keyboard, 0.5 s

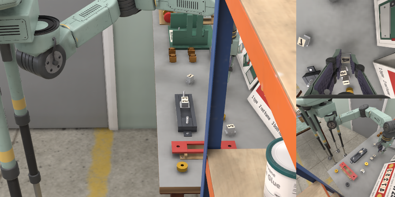R 242 761 1313, 0 100 0, 97 0 -24, 20. Camera 1601, 0 54 84, 100 1 0

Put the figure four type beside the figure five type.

> a71 r34 s94 q8 x10
